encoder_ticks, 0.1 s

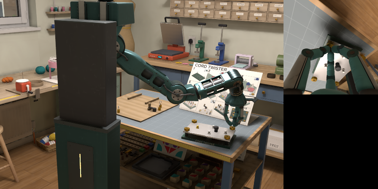R joints 62 48 63 30 -85 132, 401 -482 78, -1 0 -100, -99 17 1, 5, tips 0 -11 152, 10 6 153, -9 5 153. Torso joints 676. Base. Camera -1104 -644 651, 88 37 -29, 40 -92 2
2748,2594,2765,2389,1080,3554,5,0,-11,152,10,6,153,-9,5,153,676,0,0,2048

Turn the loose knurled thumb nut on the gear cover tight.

2763,2660,2606,2485,1010,3284,6,0,-11,153,10,5,152,-9,6,153,676,0,0,2048
